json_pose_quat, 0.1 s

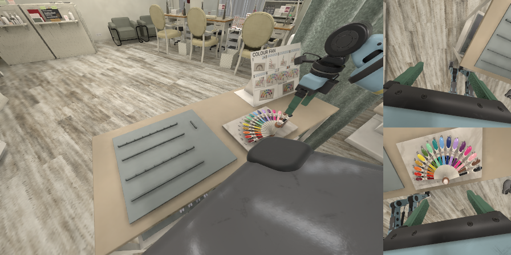R 260 -587 197, -2 0 -100, -11 -99 0, 93. L 423 287 301, 0 0 -100, 0 -100 0, 110. Base. Head -37 47. Camera 198 -48 487, 54 -41 -73, -61 -79 0
{"right": {"position": [0.260, -0.587, 0.197], "rotation": [0.000, -0.998, 0.056, 0.008], "gripper": 0.093}, "left": {"position": [0.423, 0.287, 0.301], "rotation": [0.000, 1.000, 0.000, 0.001], "gripper": 0.110}, "base": [0.000, 0.000, 0.000], "head": [-0.652, 0.820]}

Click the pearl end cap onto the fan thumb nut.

{"right": {"position": [0.238, -0.584, 0.227], "rotation": [0.001, -0.998, 0.056, 0.011], "gripper": 0.110}}
